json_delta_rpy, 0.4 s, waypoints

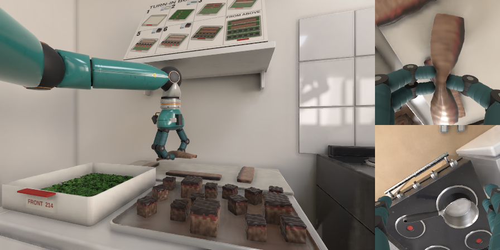R 389 -204 1169, 0 0 -100, 0 100 0, 126, tips 0 -75 146, 12 74 147, -12 74 147. L 515 494 906, 7 3 -100, 100 2 8, 10, tips 0 17 130, 12 -10 131, -12 -10 131. Base. Head 46 0. Camera 161 65 1006, 70 72 0, 72 -70 0

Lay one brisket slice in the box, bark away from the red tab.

{"right": {"position": {"x": 0.0, "y": -0.1, "z": -0.1}}, "left": {"position": {"x": -58.4, "y": 16.8, "z": 21.4}, "rotation": {"roll": -1.9, "pitch": -2.4, "yaw": 25.9}, "grip": 0.06, "thumb": {"thumb_x": 0.0, "thumb_y": -0.4, "thumb_z": -1.2}, "index": {"index_x": 0.0, "index_y": 0.9, "index_z": -0.4}, "middle": {"middle_x": 0.0, "middle_y": 0.8, "middle_z": -0.3}}, "base": {"forward": 0.0, "left": 0.1, "turn_left": 0.0}, "head": {"pan": 0.0, "tilt": 0.1}}
